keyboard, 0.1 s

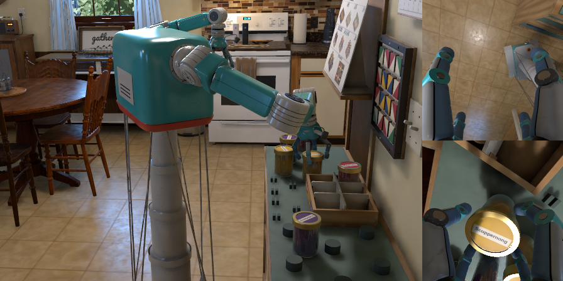R 337 587 1533, 18 98 9, -92 14 36, 79, tips 0 -47 123, 46 0 123, 0 46 123, -45 0 123. L 25 368 2133, 0 100 0, 83 0 -55, 126, tips 0 73 123, 73 0 123, 0 -73 123, -73 0 123. Base. Camera 687, -1 32 95, 100 2 0

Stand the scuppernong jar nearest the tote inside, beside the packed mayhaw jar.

R> x9 thumb 0 2 0 index -1 0 0 middle 0 -1 0 ring 1 0 0
